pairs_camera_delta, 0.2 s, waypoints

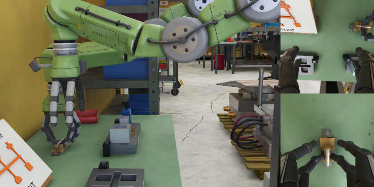R -248 144 1037, 2 98 18, 100 -1 -6, 46, tips 18 -31 146, 18 31 147, -18 14 146, -18 -13 146. L -181 51 845, 2 98 18, 3 -18 98, 126, tips 18 74 147, 18 -74 147, -18 -74 147, -18 74 147. Base. Camera 353, -2 -98 -18

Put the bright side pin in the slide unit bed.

R: position x=+1 y=+0 z=+6 rotation rx=+0.1 ry=+0.0 rz=+0.0 grip=+1 thumb thumb_x=+0 thumb_y=+1 thumb_z=+0 middle middle_x=+0 middle_y=+4 middle_z=+0 ring ring_x=+0 ring_y=-4 ring_z=+0 | L: position x=+0 y=+0 z=+0 rotation rx=+0.0 ry=+0.0 rz=+0.1 | base forward=+0 left=+0 turn_left=+0.0
